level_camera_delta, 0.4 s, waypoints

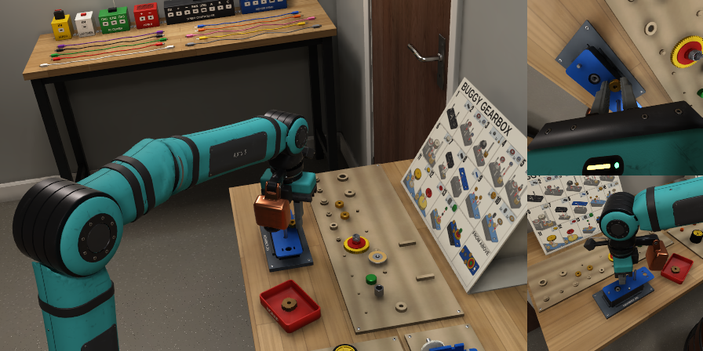R -24 865 1192, 0 100 0, 94 0 -34, 20. Camera 928, -5 53 85, 99 10 0

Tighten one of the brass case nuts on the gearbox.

R500500500500467500515
